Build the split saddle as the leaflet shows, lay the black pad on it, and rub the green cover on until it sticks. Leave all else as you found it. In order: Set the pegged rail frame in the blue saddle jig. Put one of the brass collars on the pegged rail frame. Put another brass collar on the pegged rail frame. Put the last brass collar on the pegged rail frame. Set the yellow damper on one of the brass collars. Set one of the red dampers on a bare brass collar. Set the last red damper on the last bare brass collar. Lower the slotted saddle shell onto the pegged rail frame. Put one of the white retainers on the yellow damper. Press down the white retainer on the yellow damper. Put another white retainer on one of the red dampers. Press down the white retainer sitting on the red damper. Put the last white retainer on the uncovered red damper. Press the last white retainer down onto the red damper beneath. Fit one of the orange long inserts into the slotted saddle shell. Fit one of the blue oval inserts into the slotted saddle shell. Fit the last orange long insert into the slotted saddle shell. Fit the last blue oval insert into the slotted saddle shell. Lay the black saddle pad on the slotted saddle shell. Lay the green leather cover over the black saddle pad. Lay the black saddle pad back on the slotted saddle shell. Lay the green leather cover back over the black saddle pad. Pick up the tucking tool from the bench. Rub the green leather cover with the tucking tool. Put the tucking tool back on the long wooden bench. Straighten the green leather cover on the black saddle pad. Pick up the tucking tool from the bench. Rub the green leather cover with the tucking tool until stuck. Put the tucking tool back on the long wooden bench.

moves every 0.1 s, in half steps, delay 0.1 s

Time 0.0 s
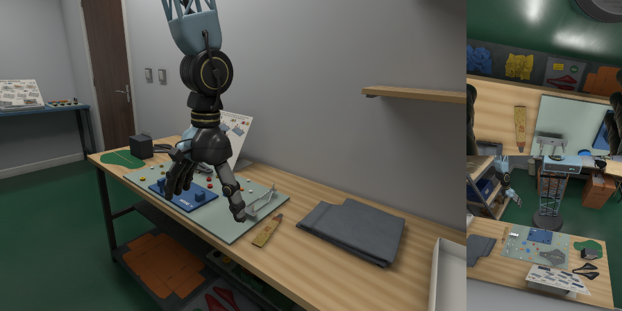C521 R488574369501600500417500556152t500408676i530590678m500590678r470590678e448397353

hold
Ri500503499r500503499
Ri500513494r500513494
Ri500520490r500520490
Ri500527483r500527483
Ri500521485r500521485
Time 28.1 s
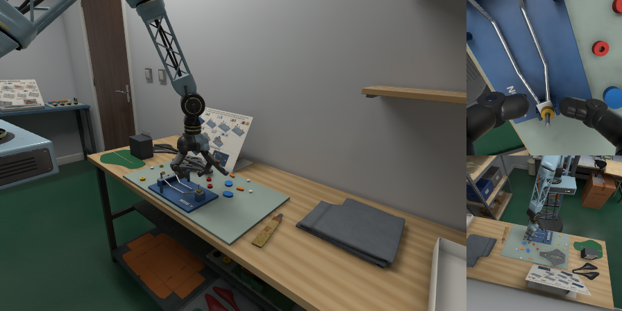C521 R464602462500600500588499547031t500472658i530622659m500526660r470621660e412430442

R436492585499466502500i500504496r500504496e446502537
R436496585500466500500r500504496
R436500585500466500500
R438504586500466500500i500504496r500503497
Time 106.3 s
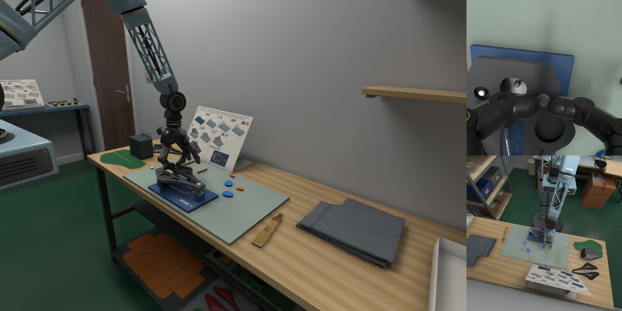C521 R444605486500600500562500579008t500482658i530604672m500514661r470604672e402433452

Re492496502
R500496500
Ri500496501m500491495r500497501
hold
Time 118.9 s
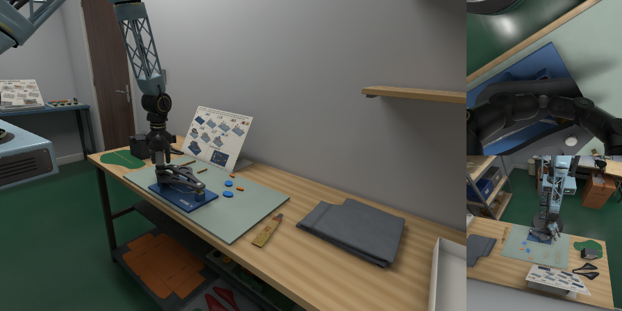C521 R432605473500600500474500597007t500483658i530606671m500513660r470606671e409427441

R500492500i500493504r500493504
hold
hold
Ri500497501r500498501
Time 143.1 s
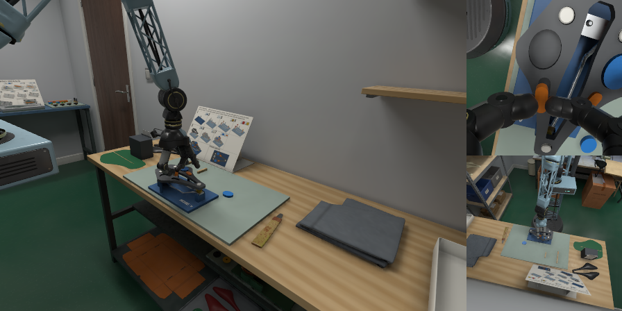C521 R450599458500600500546500589006t500481658i530609669m500511660r470603673e412423433

hold
hold
R503508502500498500500
R505516503500496500500
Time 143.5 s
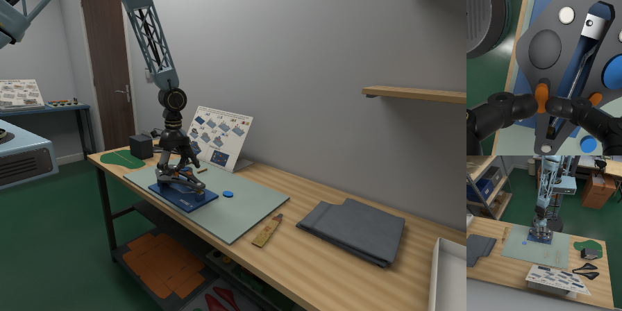C521 R450600458500600500546500589006t500481658i530612667m500511660r470605672e413424434

R503518502
R500516500
R500512500
R501510498
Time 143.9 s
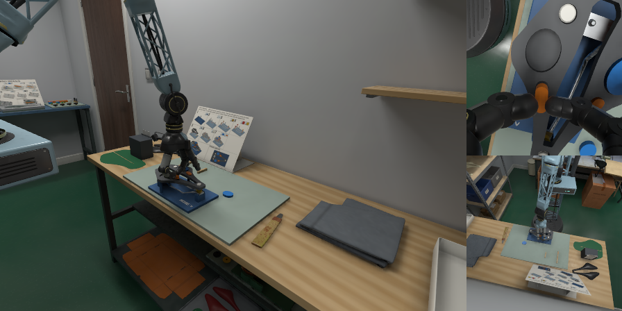C521 R450603459500600500545500589006t500481658i530612667m500511660r470605672e415426435

R501510498
R500512500
Ri500504497r500502499
R500506500t500503498
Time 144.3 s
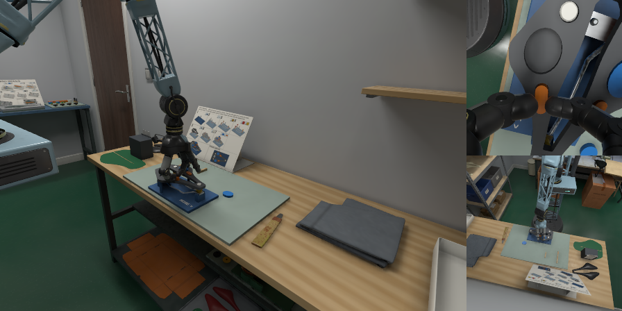C521 R451605459500600501545499589006t500481658i530614665m500511660r470606672e417427435

Ri500504497m500496498
Ri500504497
Ri500504497r500501499
R497502501i500504497
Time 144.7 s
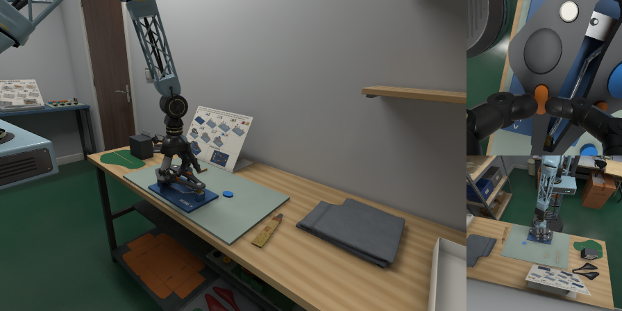C521 R451605459500600500545500589007t500481658i530619662m500511660r470607671e416427436

hold
hold
hold
R498504499
hold
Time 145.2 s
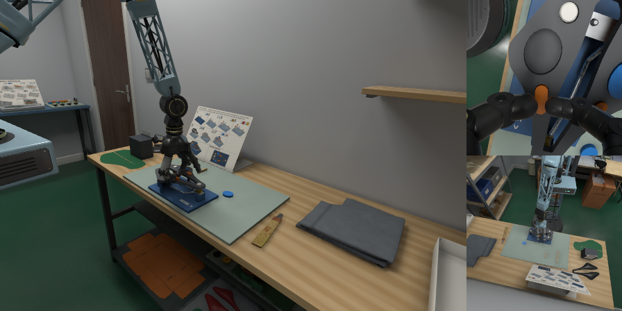C521 R450605459500600500545500589007t500481658i530622660m500511660r470608670e416427436

hold
R497502501
hold
R497502501
R497502501i500501499r500504497
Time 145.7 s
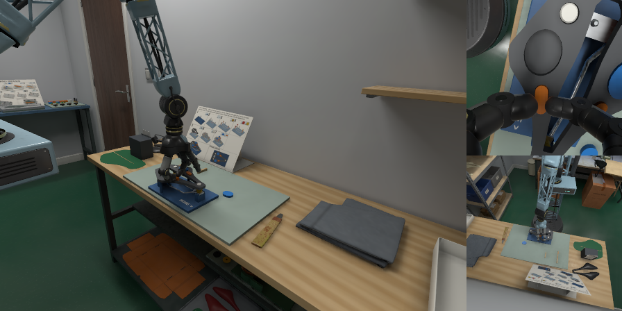C521 R450605459500600500545500589007t500481658i530622660m500511660r470608670e416428436

hold
Rr500504497
Rr500504497
Rr500504497
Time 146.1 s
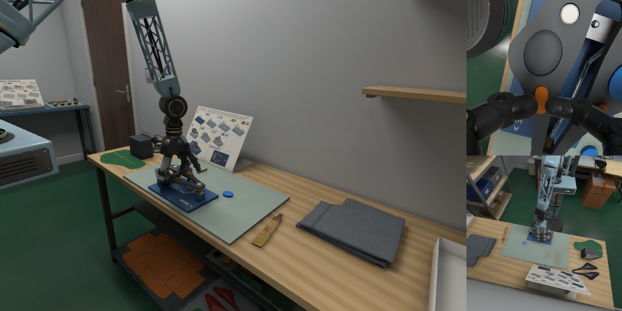C521 R450605459500600500545500589007t500481658i530621660m500511660r470612667e416428436

R500500500r500504497
Ri500501499r500503497
Rt500501499m500498499r500501500
R500498500t500499500i500501500m500501500r500498502
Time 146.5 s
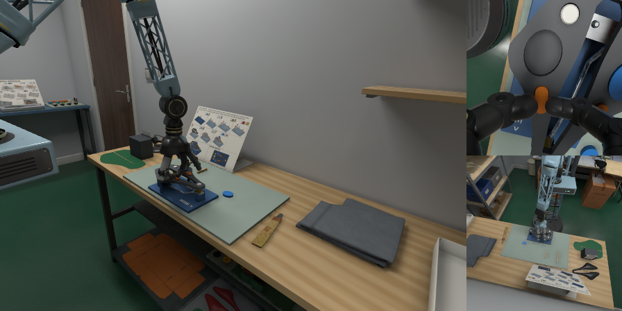C521 R450605459500600500545500589007t500481658i530620661m500511660r470616664e416428436

Ri500501499r500497502
Rt500499500
Rt500497500i500502498m500506500r500505496
Rt500494500i500503497m500509500r500510492
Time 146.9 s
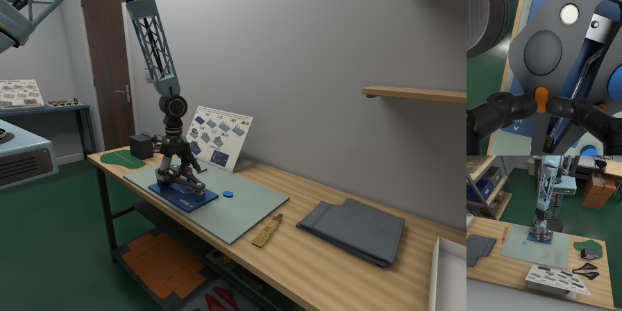C521 R450605459500600500545500589009t500480658i530621660m500512660r470609669e416427436

R502488501t500491500i500503497m500512500r500511491
R504470500t500489500i500503498m500512500r500508494
R523454501t500488500m500512500
R550448503500502500500t500490501m500509500
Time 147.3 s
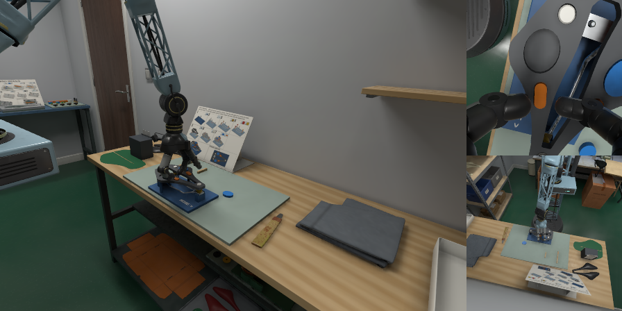C521 R451601459500600500545500589031t500471658i530624657m500525660r470616664e413424433

R575458505500504500500t500494502m500506500r500505496
R592474508500504500500t500499500r500505496
R602492508r500505496
R604508507500504500500r500503497
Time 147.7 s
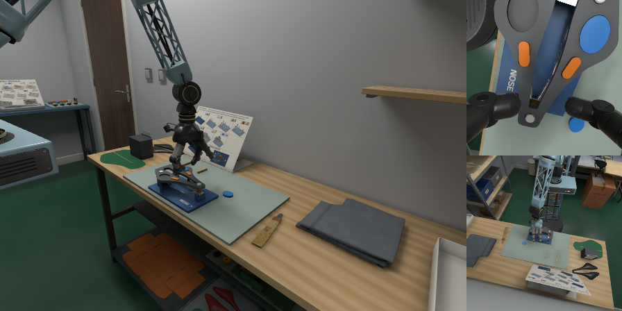C521 R468593460500600500547500588046t500464658i530625657m500533660r470622660e418425430

R602522508
R596534509
R587550508501502498500r500501499
R577564506501504498500
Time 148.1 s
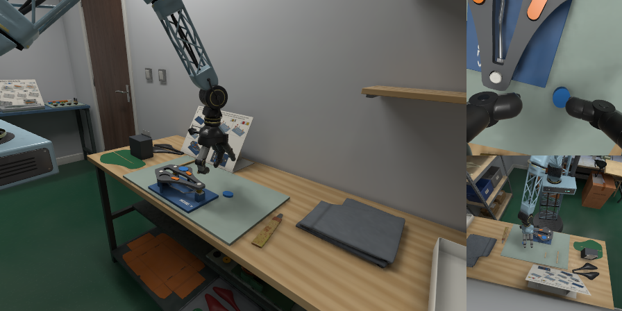C521 R489598462499600500548500588045t500465658i530625657m500533660r470624657e432436433

R561576505501504498500
R541582502
R523574501501502498500
R509558501
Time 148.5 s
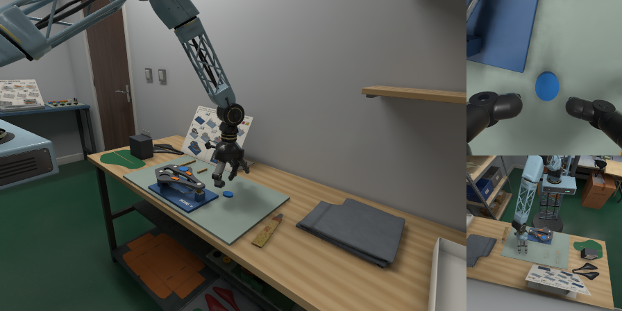C521 R501615462499600500550501586045t500465658i530625657m500533660r470625657e443451436

R501534503
R497514501
hold
hold
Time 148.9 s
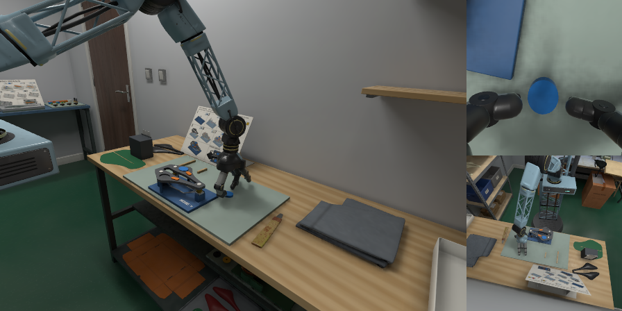C521 R501621463499600500551500586045t500465658i530625657m500533660r470625657e445454437

R500502500t500498500
R500508500t500502500m500496500
R501512498500498500500t500503500m500495500
R501510498m500495500
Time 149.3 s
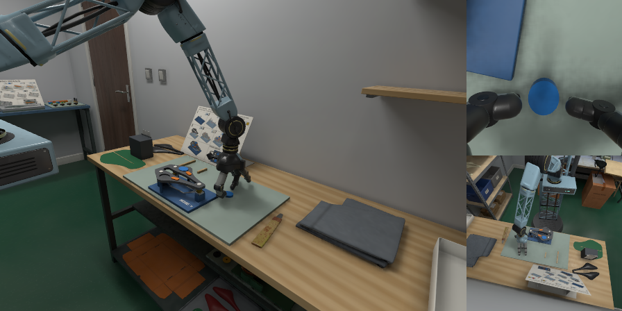C521 R501622463500600500551500586043t500465658i530625657m500531660r470625657e446455437

Rt500505500m500495500
Rt500505500m500495500
Rt500505500m500495500
Rt500504500m500495500
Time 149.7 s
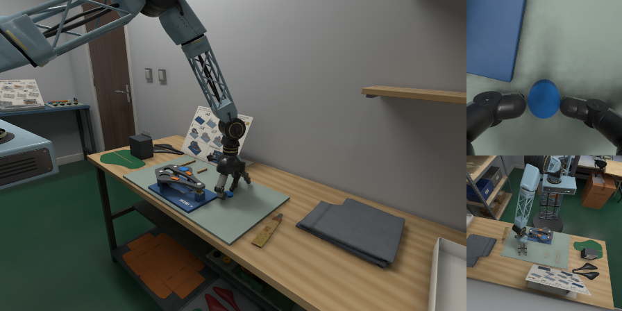C521 R501623462500600500550500587032t500470658i530625657m500525660r470625657e446456437

Rt500503500m500495500
Rt500499499m500498499r500499501
Rt500501498i500496503m500496497r500494505
Ri500493506r500493506
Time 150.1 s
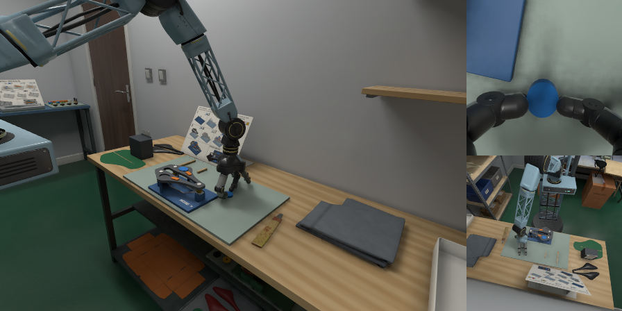C521 R502623462500600500550500587028t500471658i530623658m500522659r470623658e446456437

Rt500504499i500493506m500495499r500492506
Ri500492506m500496499r500492506
R500498500i500492506r500492506
R500488500i500492506r500492505
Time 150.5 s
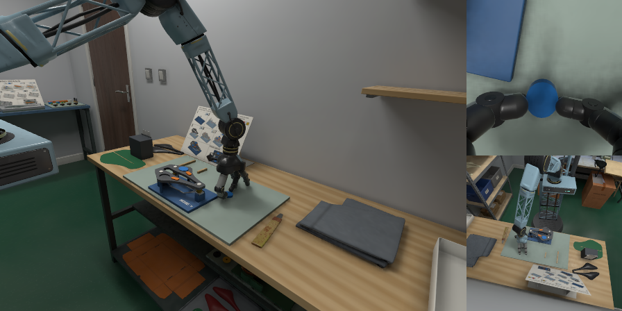C521 R502623462500600500550500587028t500471658i530614666m500522660r470613666e446456437

R498474499i500492505r500492505e483480504
R491454499500502500500i500495503r500492505e473466502
R482442503500504500500m500495498r500492504e465454495
R463434503498506499500i500496502r500494503
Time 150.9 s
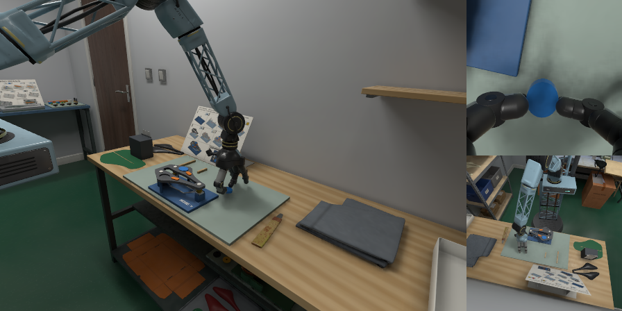C521 R500614463500600501551500586028t500471658i530607671m500522660r470603672e441449436

R441434500498506499500
R423438501500506500500
R415448500499508502500i500496502
R409460502499508502500
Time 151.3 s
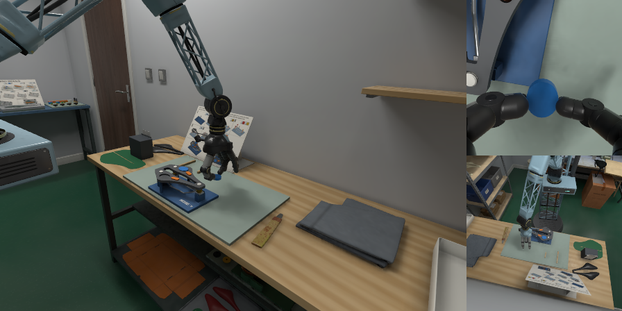C521 R485601463501600501556499583028t500471658i530602673m500522660r470600673e427435435

R404468503499508502500
R402474502499508502500
R402480502499508502500
R399488502499508502500
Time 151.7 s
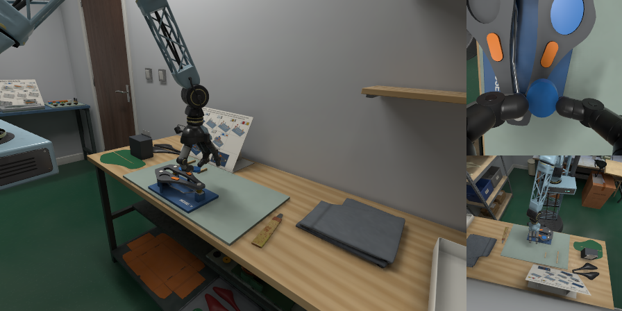C521 R464595463500600501561499579028t500471658i530600674m500522660r470600673e414425435

R399494502499508502500
R407502500499508502500
R419508501499506502500
R441520500499504502500
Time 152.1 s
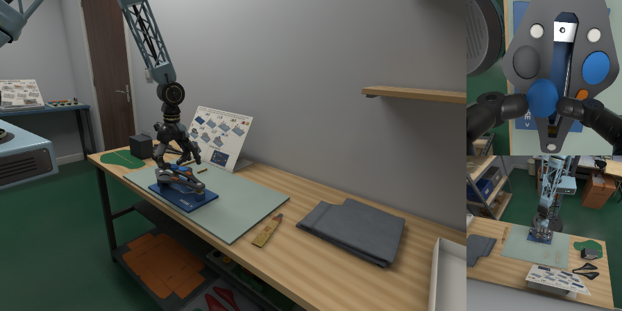C521 R444596464500600500565500576028t500471658i530600674m500522660r470600673e404421436

R460524500
R481518500
hold
hold
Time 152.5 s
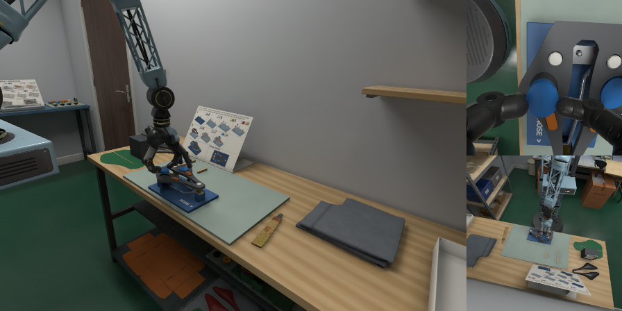C521 R438599464500600500566500575028t500471658i530600674m500522660r470600673e403423439

hold
Ri500504498r500504498
hold
Ri500504498r500504498
Ri500504498r500504498
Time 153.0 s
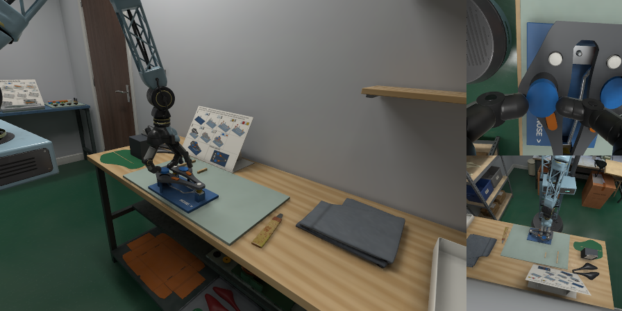C521 R438599464500600500566500575028t500471658i530604672m500522660r470604672e403422439

Ri500504498r500504498
Ri500504498r500504498
Ri500504497r500504497
Ri500504497r500504497
hold
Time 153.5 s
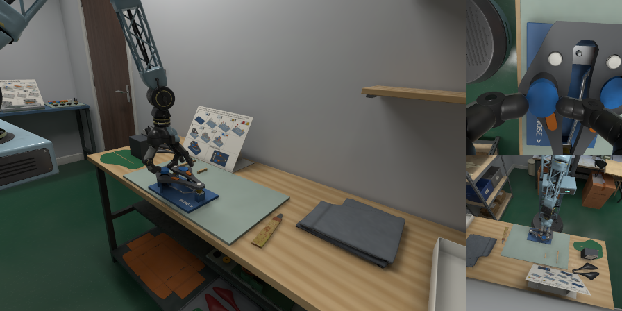C521 R438599464500600500566500575028t500471658i530610668m500522660r470610668e403422439

hold
R500508500
R502516501
R502520501500502500500
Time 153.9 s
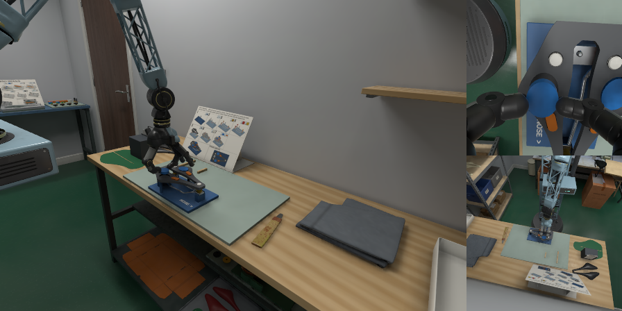C521 R438601464500600500566500575028t500471658i530612667m500522660r470611667e404424439

R502516501
R500512500
R500510500
R500510500
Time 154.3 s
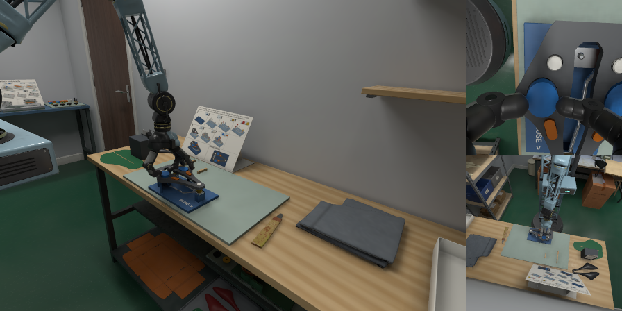C521 R438604464500600500566500575028t500471658i530612667m500522660r470611667e406426441

R501510498
R500510500i500504497r500504497
hold
R500504500i500504497r500504497
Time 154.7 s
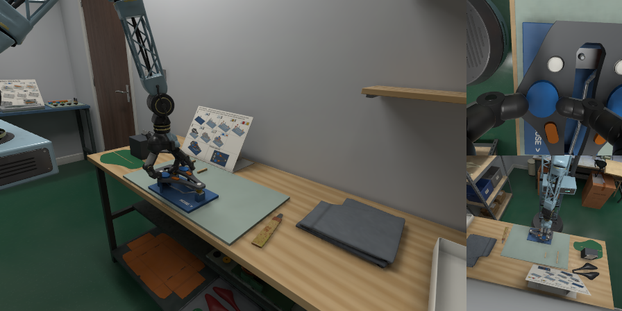C521 R438605464501600501567499575028t500471658i530616664m500522660r470615664e407426441

Ri500504497r500504497
Rt500503499i500502498m500496498r500502498
Rt500501500i500499500m500499500r500499500
R500498500t500499500i500498502m500501500r500498502
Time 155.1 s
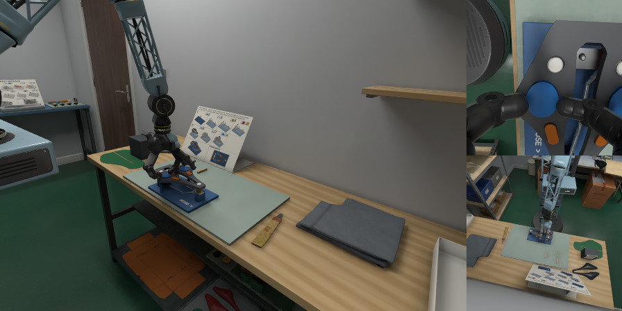C521 R439605464500600500567500575028t500471658i530618662m500522660r470618662e407427442

Rr500498502
Rt500498500m500502500
Rt500498500
Rt500496500m500503500
R498494499t500494500i500502498m500508500r500501499
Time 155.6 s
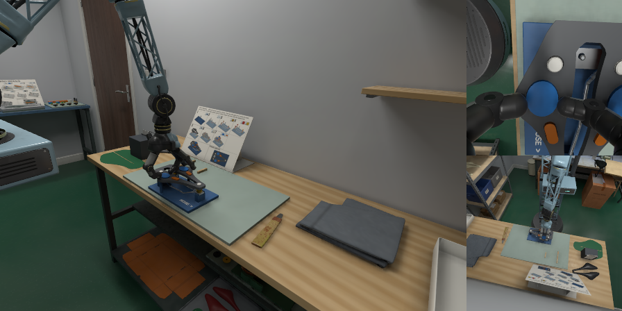C521 R439605464500600500566500575031t500470658i530617663m500524660r470617663e407427441

R500486500t500492503m500511501r500503498
R500468504t500490509i500506495m500512507r500506495
R499454513500498500500t500489513i500506495m500511511r500506496
R492454542501490498500m500508511r500504497
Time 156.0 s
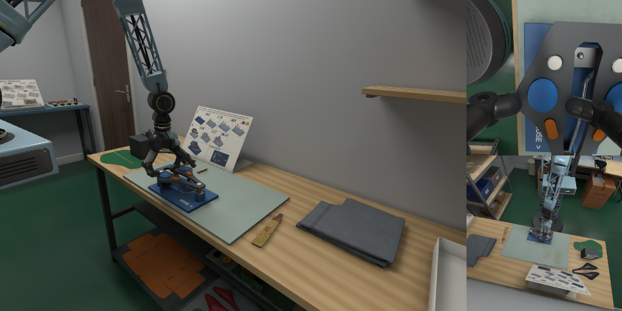C521 R438600465500600500566500575053t500460664i530621660m500537665r470621660e403423439

R487464577504482498500t500497505m500505507
R484478596507474497500t500498503
R483484601507472497500t500500501i500501499e473508523
R482490602508470498500e481512526
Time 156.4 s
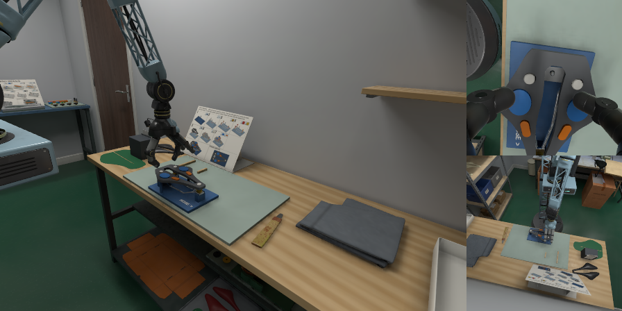C521 R436593481501600504554496584067t500454673i530624658m500544674r470624657e396422442

R480494603508470498500t500503498e492514523
R482496602508470498500t500502498r500500499e500518522
R483496601510470499500t500500499e505520522
R482498602510470499500r500501499
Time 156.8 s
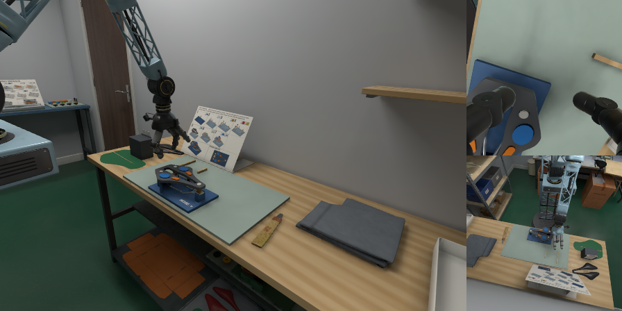C521 R432592504501600509534491594066t500455672i530624657m500544674r470623658e394426448

R482500602512472500500t500499500
R482502602511472502500
R485504602511470502500
R483506601511470502500
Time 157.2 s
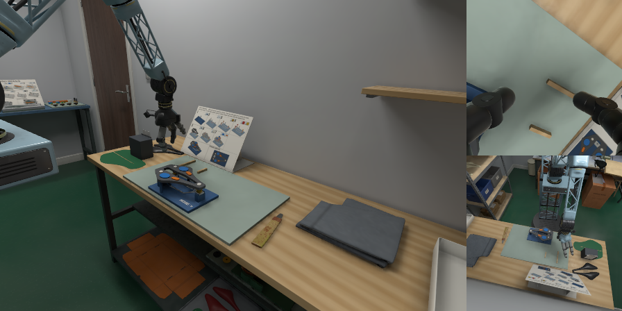C521 R428592526498599515513485598066t500454671i530624657m500544674r470625656e397433454

R485506602511472502500
R485508602511472502500
R484512604510470504500
R482514602510470504500
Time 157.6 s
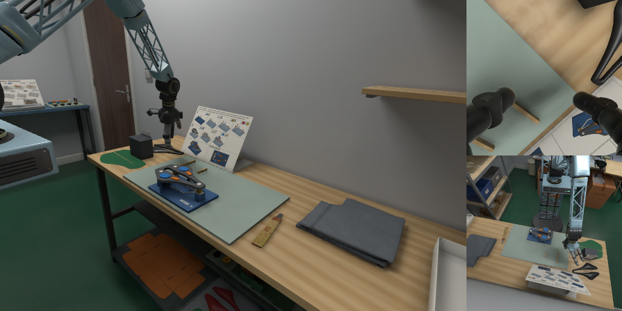C521 R424593548493598520491479597066t500454671i530624657m500544674r470625657e403443461

R483514601510472504500
R484518599510472504500
R486522600508470505500
R486528600510470506500
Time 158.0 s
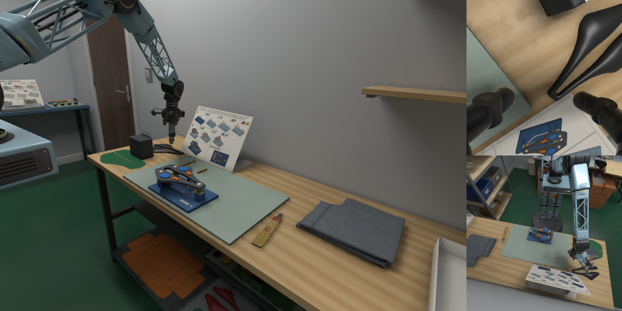C521 R420597570486596522470474592066t500454671i530624657m500544674r470625657e408459470

R487534598510472506500
R486542589508474505500
R488548578508476505500e500612545
R491550556507482504500e493594533
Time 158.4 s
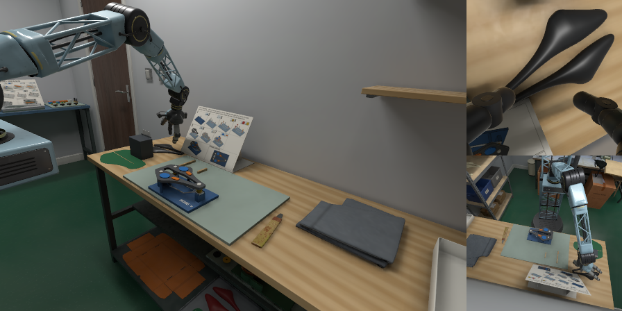C521 R417604591477595523453469582066t500454671i530624657m500544674r470625657e410483479

R496548533
R499532513503498502500
hold
hold
